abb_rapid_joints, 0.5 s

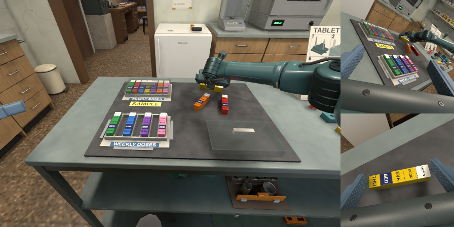R joints 96 28 -111 64 -128 57 81, 733 -276 844, 70 -32 -64, -42 -91 -1, 110. L joints 10 34 31 114 -78 76 -17, 450 312 967, 62 -78 -7, -70 -60 39, 110. Torso joints 245. Base. Camera 114 -10 1184, 77 -9 -63, -12 -99 0
T_ROB_R: MoveAbsJ [96.0,27.6,-110.8,63.8,-128.4,57.1,80.6], vmax, fine, tool0;
T_ROB_R: g_MoveTo 110.0;
T_ROB_L: MoveAbsJ [10.1,33.8,31.0,113.7,-77.6,76.5,-17.0], vmax, fine, tool0;
T_ROB_L: g_MoveTo 110.0;
Set_torso [244.8];
Set_base [0.0,0.0,0.0];

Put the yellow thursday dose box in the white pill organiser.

T_ROB_R: MoveAbsJ [95.6,27.5,-110.8,63.6,-128.8,56.9,81.0], vmax, fine, tool0;
T_ROB_R: g_MoveTo 103.0;
Set_base [-0.2,0.2,0.0];
